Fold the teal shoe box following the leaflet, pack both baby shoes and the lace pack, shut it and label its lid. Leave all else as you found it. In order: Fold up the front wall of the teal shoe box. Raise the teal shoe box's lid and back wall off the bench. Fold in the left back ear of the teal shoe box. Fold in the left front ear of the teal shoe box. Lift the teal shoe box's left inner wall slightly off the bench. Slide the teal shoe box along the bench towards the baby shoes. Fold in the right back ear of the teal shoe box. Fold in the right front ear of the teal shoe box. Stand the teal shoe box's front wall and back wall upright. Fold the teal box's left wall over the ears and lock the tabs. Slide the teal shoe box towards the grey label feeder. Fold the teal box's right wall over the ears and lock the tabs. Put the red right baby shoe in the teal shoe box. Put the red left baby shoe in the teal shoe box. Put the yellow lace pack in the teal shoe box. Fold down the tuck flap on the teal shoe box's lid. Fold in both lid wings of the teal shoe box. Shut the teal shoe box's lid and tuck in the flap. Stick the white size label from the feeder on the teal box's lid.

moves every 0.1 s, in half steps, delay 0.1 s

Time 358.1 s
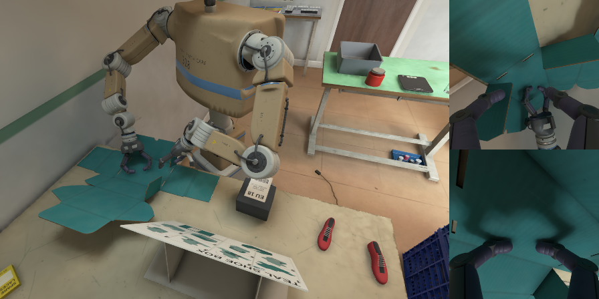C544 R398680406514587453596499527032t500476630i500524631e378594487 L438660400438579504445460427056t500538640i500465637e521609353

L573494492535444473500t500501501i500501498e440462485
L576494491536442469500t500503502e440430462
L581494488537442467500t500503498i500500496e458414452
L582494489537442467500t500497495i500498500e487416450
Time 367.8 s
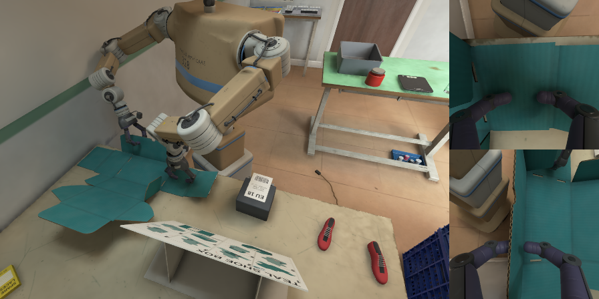C544 R397663433531589466469476408011t500479630i500506630e370587509 L447681393499600500595501468035t500526630i500475631e481586360

Rt500513493i500483487
Rt500514493i500481487
Ri500480486 Lt500500502
R504498501t500515492i500479485
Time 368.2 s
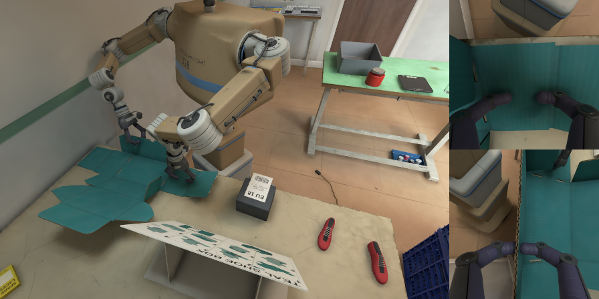C544 R397663433530589466470475408000t500486628i500501627e370587509 L447681393498600500595502468035t500526630i500475631e481586360

Lt500499502i500501500
hold
hold
L501480502t500507502i500494500
L501456502t500509502i500493500
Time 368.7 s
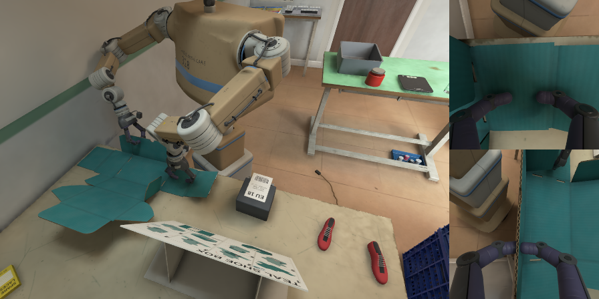C544 R397663433530589466470475408000t500486629i500501628e370587509 L447681393499600500595501468033t500525630i500475631e481586360

L502434501501500502500t500507500i500494500e497454482
R506500500502502501500 L504424499501500502500t500502498e496434478
R510500501 L507416498503500505500t500499498e496418478
R516500501502504501500 L511412499503500505500e505422476
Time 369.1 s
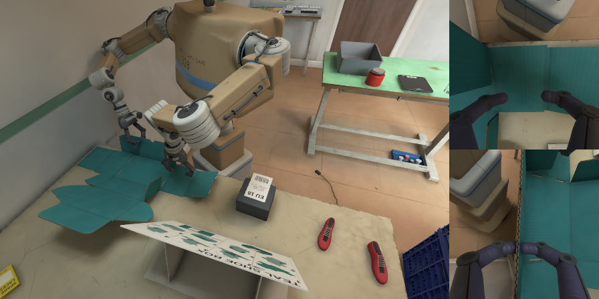C544 R397663433530589466469475408000t500486629i500501628e370587509 L447668394497600501595503468047t500533631i500469631e481577357

R530500498502508501500i500478483 L511406497502500507500e511418476
R541500495501512498500 L509408498502500507500e511416482
R548500493501514498500 L503414497503504505500e514422487
R550500492500514500500 L490422499501508502500e507436496
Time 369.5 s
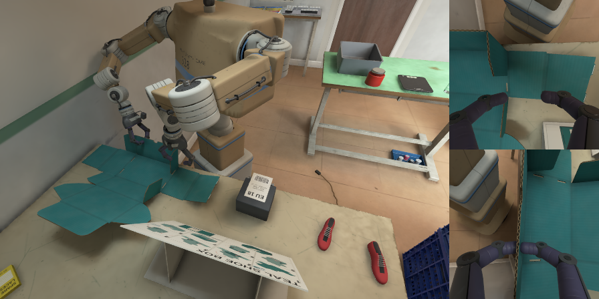C544 R402663433528589464463476410000t500486629i500501628e371588509 L449649393491600502594509468046t500532630i500469631e482560352

R552500492500514500500 L461446499501520498500
R555500491500514500500 L434470499499530496500
R553500490502516501500 L431510507498534493500
R551500490502514499500 L448542514495530494500
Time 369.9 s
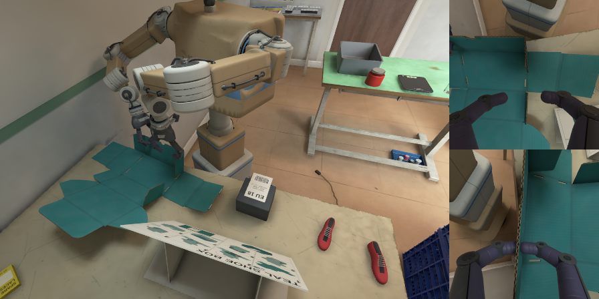C544 R411663431524589461455475414000t500486629i500501629e372592507 L439640393494600504588507454046t500532630i500469631e480551355

R551500490501514498500 L468566516497524497500
R550498492500512500500 L483578514499518498500
R548498491500512500500 L493586508498510499500
R540500491502510501500i500478481 L501588502
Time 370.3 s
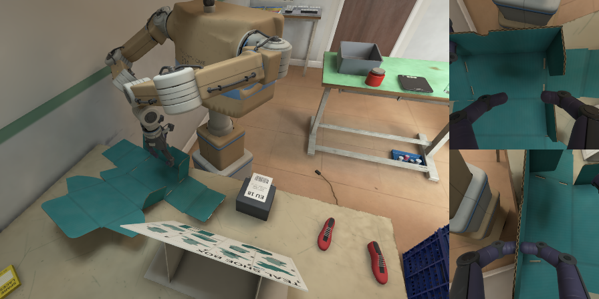C544 R421663429520589459446475419000t500486629i500501629e375596502 L432655396498600503580503440046t500532630i500469631e472558364

R531500494502508501500 L504588501
R522498496500506500500 L504584501
R513498498 L504554501
hold
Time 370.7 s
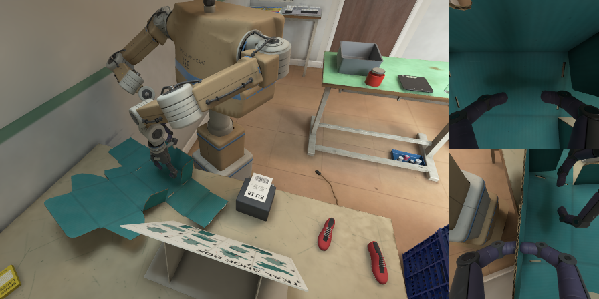C544 R425663428518589458442475423000t500486629i500501629e377598497 L432672396498600502580503440046t500532630i500469631e470571368

hold
L502496499
R504500501 L502498499
R510500501 L507508498500504500500
R516500501 L511520499500508500500
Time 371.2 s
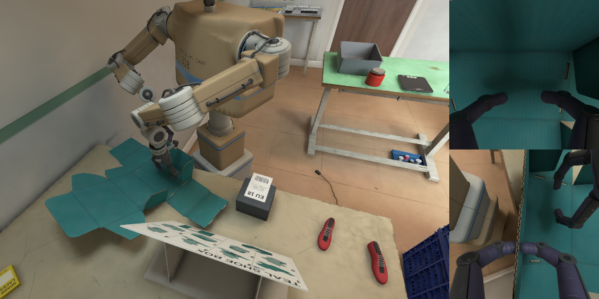C544 R426663428518589458442475423000t500486629i500501629e377598497 L432673396497600502580503440046t500532630i500469631e471573368

R518498501 L511526499
R516498501 L506526500
R510498501 L504522501
L502520501
